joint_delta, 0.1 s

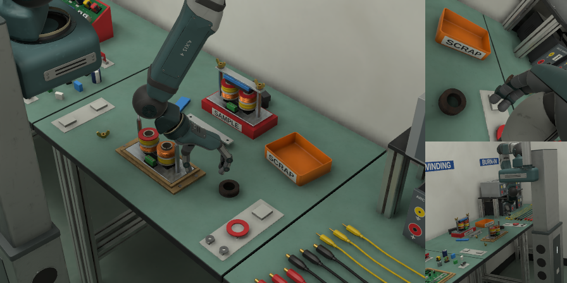R joints 38 77 131 -66 1, 319 -184 120, 1 0 -100, 78 -63 1, 61, tips 15 9 124, 24 85 125, 6 85 126. Torso joints 935. Base. Camera -419 -1095 1136, 50 60 -62, 76 -65 -1

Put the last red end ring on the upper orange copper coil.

R551521446528494499t500499500i499501500m500500500 B500500500
